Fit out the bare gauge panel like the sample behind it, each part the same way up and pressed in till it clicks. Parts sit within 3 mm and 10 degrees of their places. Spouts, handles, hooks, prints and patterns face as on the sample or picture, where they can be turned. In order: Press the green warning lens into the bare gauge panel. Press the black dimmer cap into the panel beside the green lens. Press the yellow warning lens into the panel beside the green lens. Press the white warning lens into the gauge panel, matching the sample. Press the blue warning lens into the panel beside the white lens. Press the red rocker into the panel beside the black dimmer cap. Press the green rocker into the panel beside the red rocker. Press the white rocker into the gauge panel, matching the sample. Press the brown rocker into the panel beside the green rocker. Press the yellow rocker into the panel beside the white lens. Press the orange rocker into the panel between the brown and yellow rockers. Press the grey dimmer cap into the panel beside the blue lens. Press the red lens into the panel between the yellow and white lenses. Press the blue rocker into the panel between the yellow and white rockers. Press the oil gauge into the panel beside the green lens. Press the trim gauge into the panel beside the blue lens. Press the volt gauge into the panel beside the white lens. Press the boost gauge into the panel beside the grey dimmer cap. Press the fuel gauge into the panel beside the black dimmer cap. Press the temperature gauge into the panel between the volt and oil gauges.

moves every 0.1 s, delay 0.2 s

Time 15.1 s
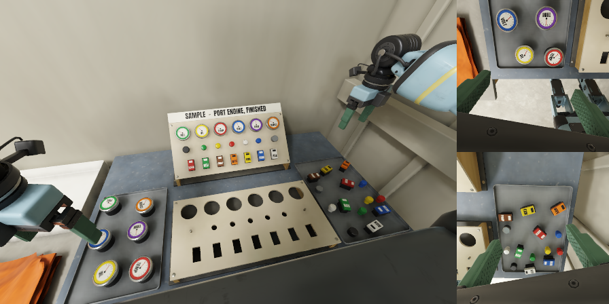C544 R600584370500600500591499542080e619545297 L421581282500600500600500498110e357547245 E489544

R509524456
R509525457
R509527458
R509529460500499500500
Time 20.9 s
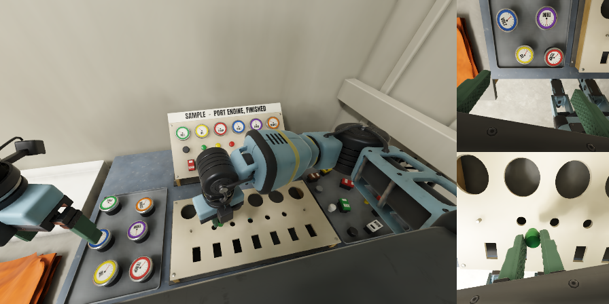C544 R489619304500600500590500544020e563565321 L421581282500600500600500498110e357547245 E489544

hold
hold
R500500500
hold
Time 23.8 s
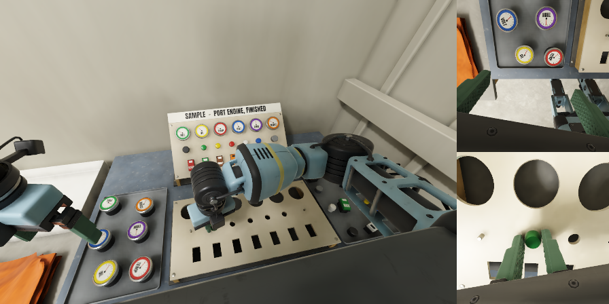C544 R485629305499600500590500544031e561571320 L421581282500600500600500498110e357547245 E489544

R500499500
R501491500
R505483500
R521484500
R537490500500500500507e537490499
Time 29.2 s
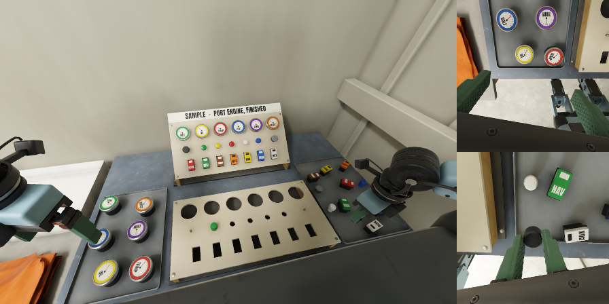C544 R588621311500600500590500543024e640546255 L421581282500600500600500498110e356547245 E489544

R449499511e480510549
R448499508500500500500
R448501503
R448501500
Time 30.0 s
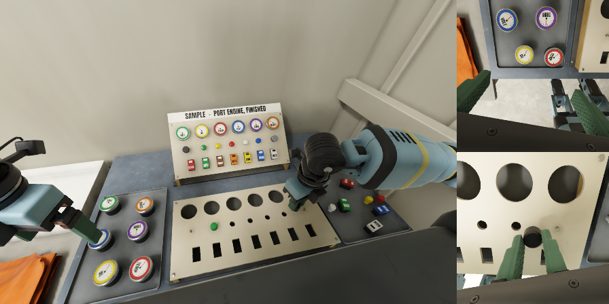C544 R544619316500600500590500543024e620557295 L421581282500600500600500498110e357547245 E489544

R452501481e457510529
R453500478e455509527
R453500479
R452500483
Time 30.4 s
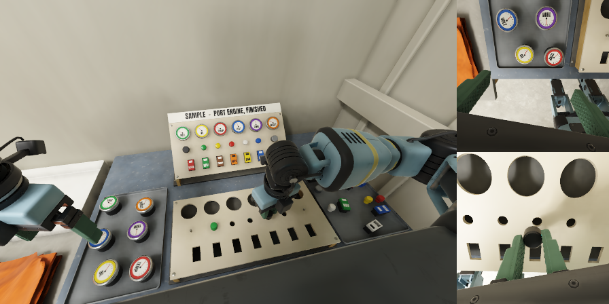C544 R522619309501600500590499543024e601561310 L421581282500600500600500498110e357547245 E489544

R450500490
R448500496
R448500499
R449500499e449500505
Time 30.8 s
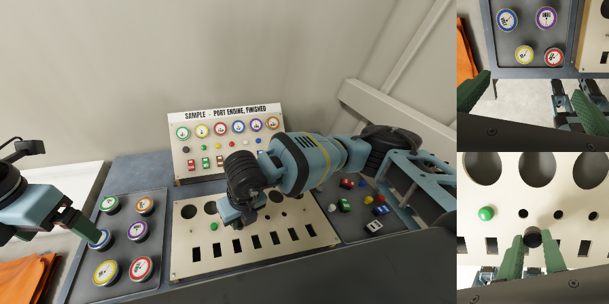C544 R501619303501600500590499543024e579564319 L421581282500600500600500498110e357547245 E489544

R451500498e452499502
R454501498e455500498
R462503499
R472504499
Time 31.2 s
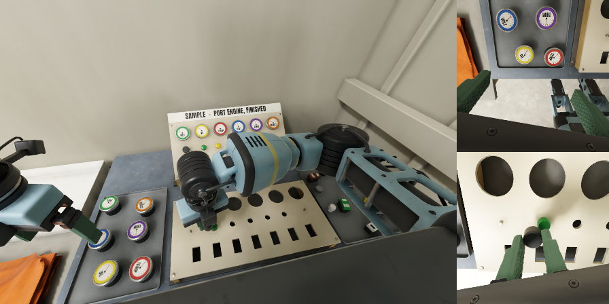C544 R479620302501600500590499543024e555565321 L421581282500600500600500498110e357547245 E489544

R485507500
R495507500
hold
hold
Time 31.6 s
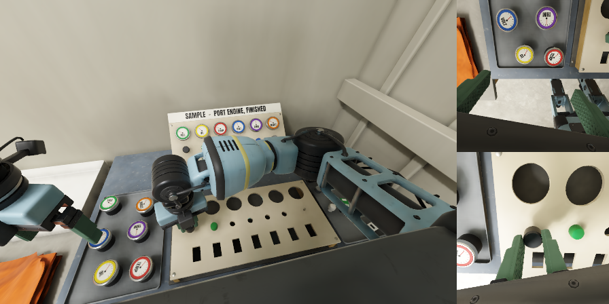C544 R468622302501600500590499543024e543566320 L421581282500600500600500498110e357548245 E489544

hold
R501502500
R501504500
R500505499
R500507500
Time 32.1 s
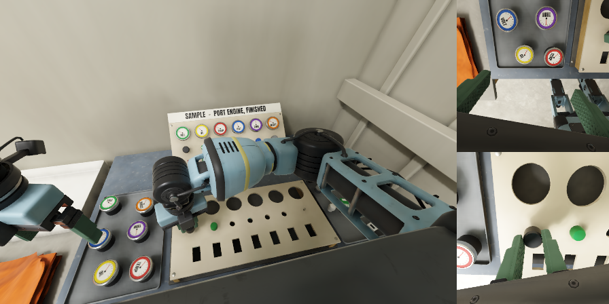C544 R469623302500600500590500543024e543567320 L421581282500600500600500498110e357547245 E489544

R500513500
R501518500
R501513500
hold
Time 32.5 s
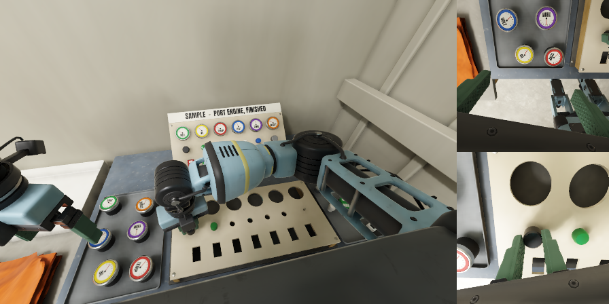C544 R469626302500600500590500543024e543569319 L421581282500600500600500498110e357547245 E489544

hold
hold
R501506500
R500500500
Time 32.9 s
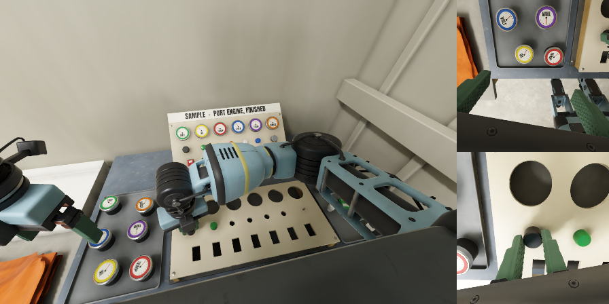C544 R468627303500600500590500543024e543569320 L421581282500600500600500498110e356548245 E489544

R500499500
R500498500
hold
hold
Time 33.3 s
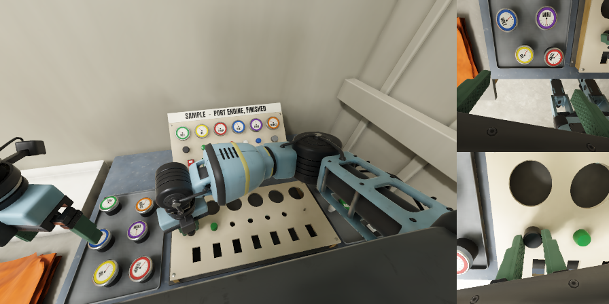C544 R469626302500600500590500543024e543569319 L421581282500600500600500498110e357547245 E489544

R500500500
hold
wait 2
R500500500500500500511
hold
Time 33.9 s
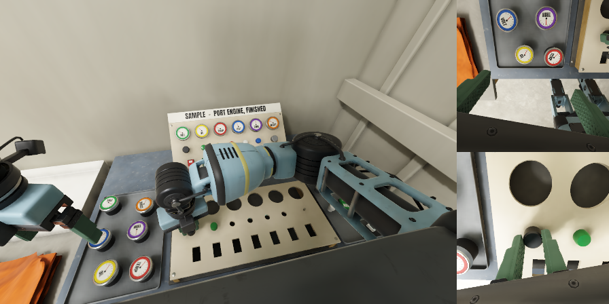C544 R468627302500600500590500543024e543569319 L421581282500600500600500498110e357547245 E489544

hold
hold
hold
R504494501
R510486502500499500500
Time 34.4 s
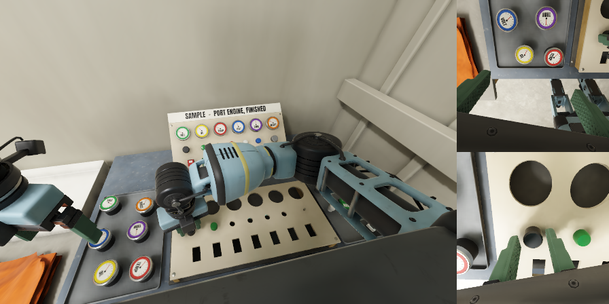C544 R468627302500600500590500543035e543569319 L421581282500600500600500498110e357547245 E489544

R523487505
R538493507500499500500
R548497510500498500500
R551499511
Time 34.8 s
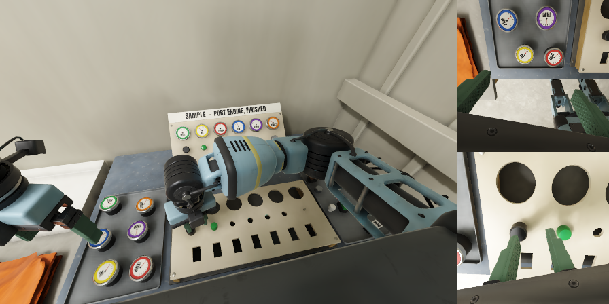C544 R476622304500600500590500544035e549567321 L421581282500600500600500498110e357547245 E489544

R552500510499499500500
R552501510499498500500
R552501511500498499500
R552500511500498499500
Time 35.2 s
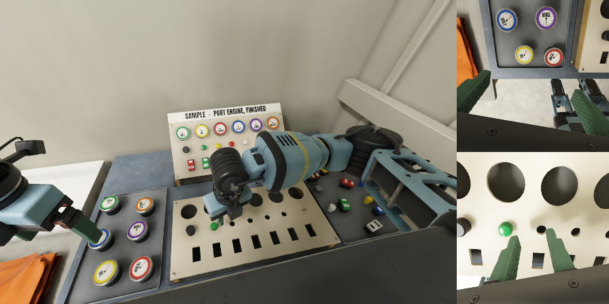C544 R498621308499600500589501546035e572565320 L421581282500600500600500498110e357547245 E489544

R552500510
R552500510500499500500e551489476
R552500511500498500500e548488473
R552500511500498499500e545489469
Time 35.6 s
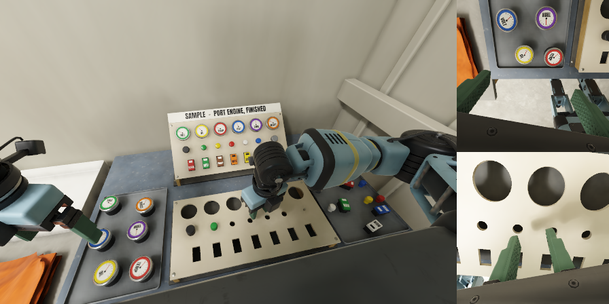C544 R521622313500600500587500549035e595563313 L421581282500600500600500498110e357547245 E489544

R552500511
R552500510500498500500
R553501510
R553500511500499499500
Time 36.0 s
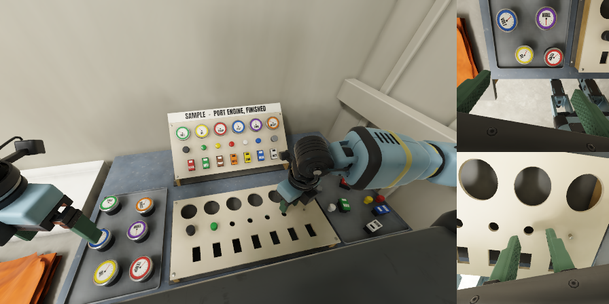C544 R544622318500600500586500551035e616558299 L421581282500600500600500498110e357547245 E489544

R552500511500498499500
R552500511
R552500510500498500500
R552500510
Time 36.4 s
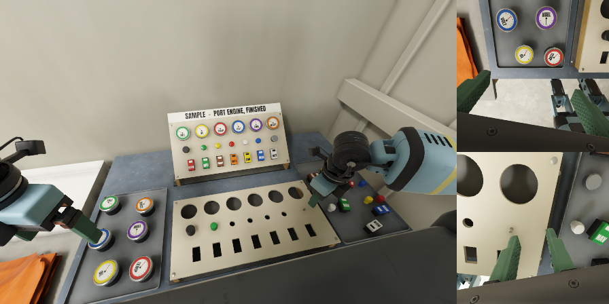C544 R567622322500600500585500553035e629554283 L421581282500600500600500498110e357547245 E489544

R552500511
R552500511500498499500
R553500511
R552501510501498500500
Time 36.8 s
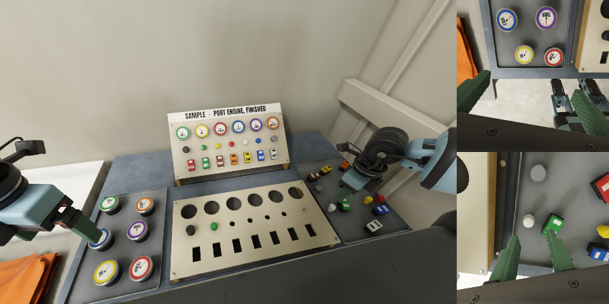C544 R590622327500600500584500555035e636551269 L421581282500600500600500498110e357547245 E489544

R551504510501498500500
R548508510
R537515508500499499500
R524520505500498499500
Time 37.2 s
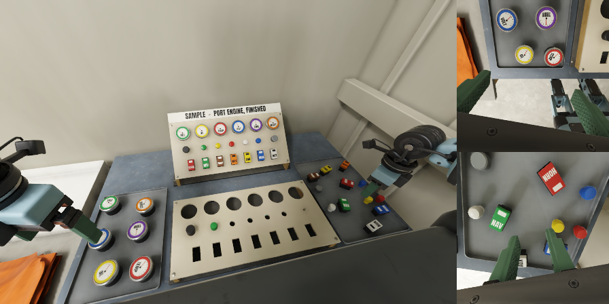C544 R613623331500600500582500557035e639548262 L421581282500600500600500498110e357547245 E489544

R512518502
R504512501
R500507500500500500500
hold
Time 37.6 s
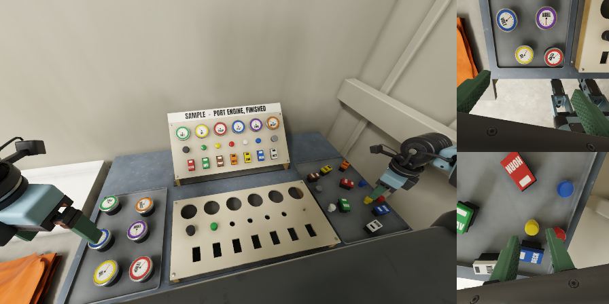C544 R622630333500600500581500559035e638549262 L421581282500600500600500498110e357547245 E489544

hold
hold
R499504500
R498509500
R498512500
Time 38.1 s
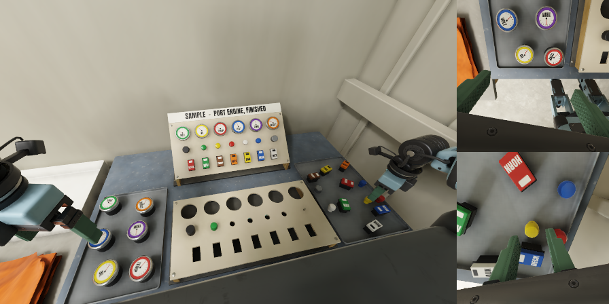C544 R622631333500600500581500559035e638550263 L421581282500600500600500498110e357547245 E489544

R499513500
R500511500
R501508500
hold
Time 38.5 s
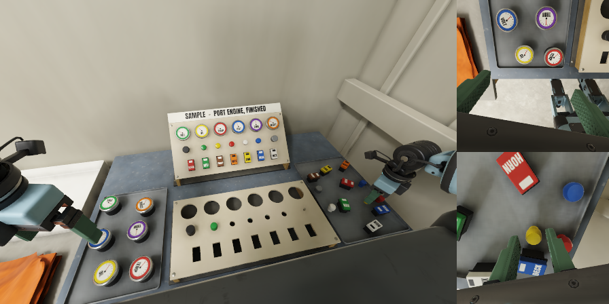C544 R621637333500600500581500559035e638551264 L421581282500600500600500498110e357547245 E489544

hold
R499500500500500500473
hold
hold
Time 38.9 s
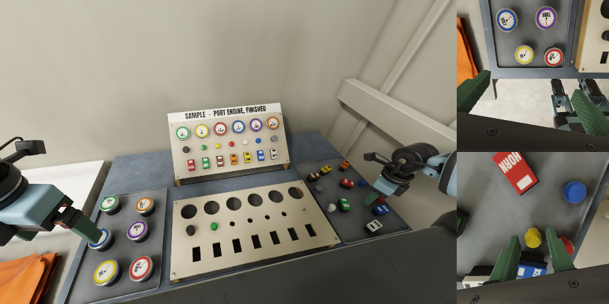C544 R622638333500600500581500559035e638551265 L421581282500600500600500498110e357547245 E489544

hold
R500498500
R500489500
R499477500
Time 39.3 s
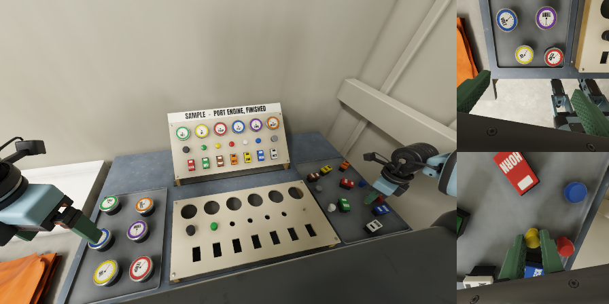C544 R622638333500600500581500559020e638551265 L421581282500600500600500498110e357547245 E489544

R495464499
R488458498
R473466494
R458479491
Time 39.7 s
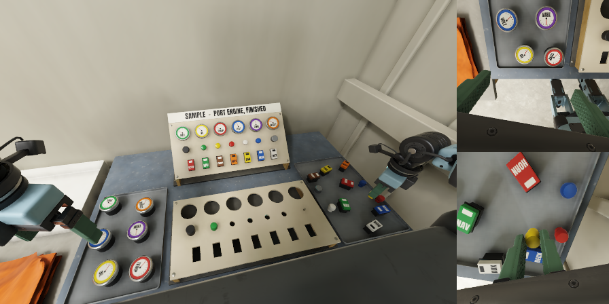C544 R620626333500600500581500559020e638549262 L421581282500600500600500498110e357547245 E489544

R449490490
R446497490
R447500489
R447500489e493505522
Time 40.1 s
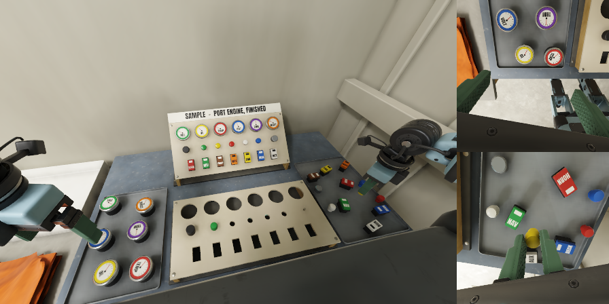C544 R601618329501600500581499559020e638548262 L421581282500600500600500498110e357547245 E489544

R447501489e490505526
R446500490e487506530
R446501489500500501500e483507533
R446500489e481507535
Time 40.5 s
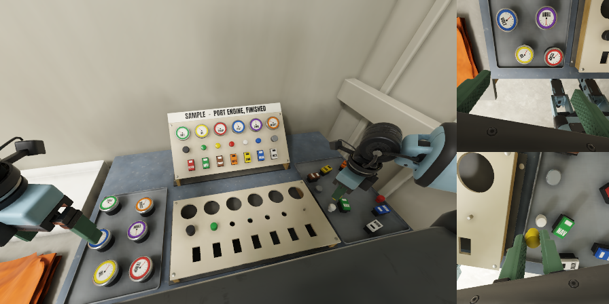C544 R578618324501600500581499559020e635551272 L421581282500600500600500498110e357548245 E489544

R446500489e476508538
R447500489e472508539
R447500489
R447500489
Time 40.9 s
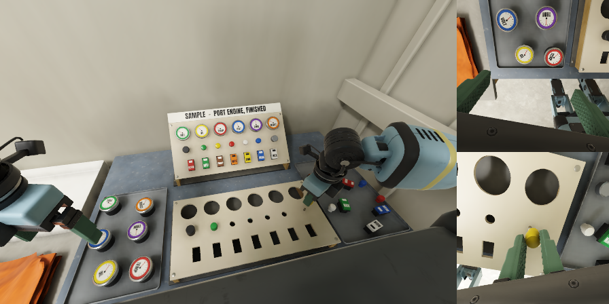C544 R554618319500600500581500559020e626554287 L421581282500600500600500498110e357548245 E489544

R446500489
R447500489
R447500489e451506531
R447500489e449505528
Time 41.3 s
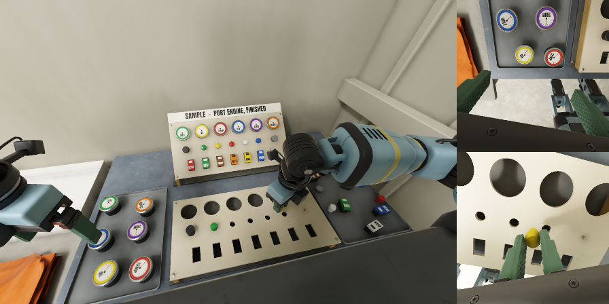C544 R531618314500600500581500559020e610558304 L421581282500600500600500498110e357547245 E489544

R449501490e449506523
R453505490e452508517
R463508492
R474511494
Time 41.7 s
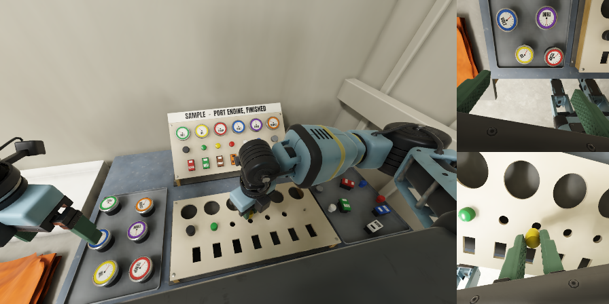C544 R508618309501600500581499559020e587561317 L421581282500600500600500498110e357547245 E489544

R487511497
R496508500
R501505500
R501502500
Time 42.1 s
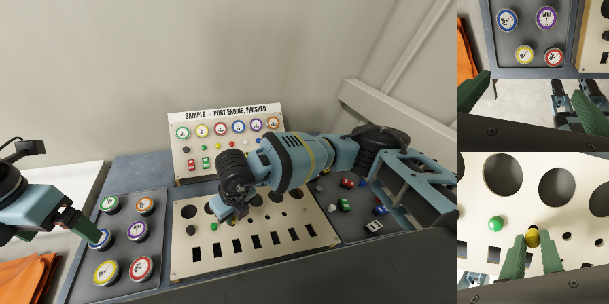C544 R499623308500600500581500559020e574565320 L421581282500600500600500498110e357547245 E489544

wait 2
R500501500
R500503500
R500505500
R500506500
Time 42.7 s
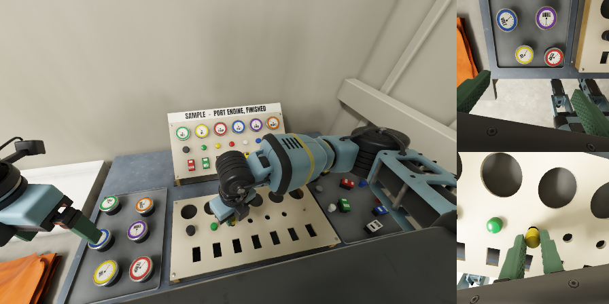C544 R499624308500600500581500559020e575566320 L421581282500600500600500498110e357547245 E489544

R500509500
R500512500
R500514500
R500513500
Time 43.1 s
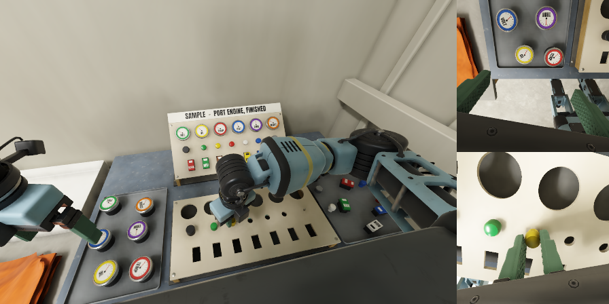C544 R499627308500600500581500559020e575567319 L421581282500600500600500498110e357547245 E489544

R500512500
hold
hold
R500512500
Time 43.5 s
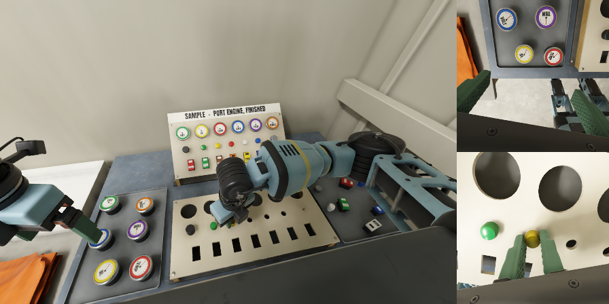C544 R499629308500600501581500559020e574568320 L421581282500600500600500498110e356548245 E489544

R500511500
R500505500
R500499501
R500498500
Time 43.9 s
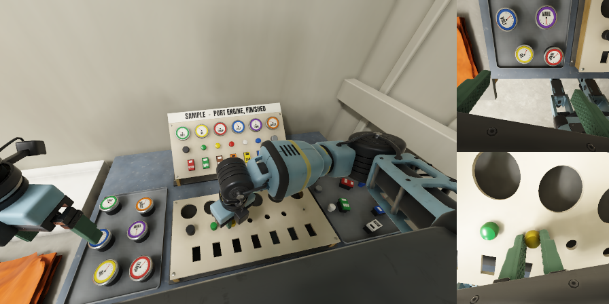C544 R499629308500600500581500559020e575568319 L421581282500600500600500498110e356548245 E489544

hold
hold
hold
R500500500
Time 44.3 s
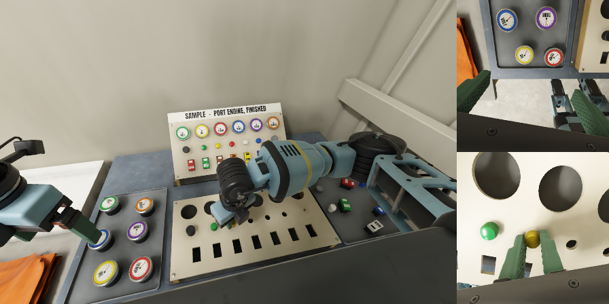C544 R499629307500600500581500559020e575568319 L421581282500600500600500498110e357547245 E489544

hold
hold
hold
R500500500500500500511
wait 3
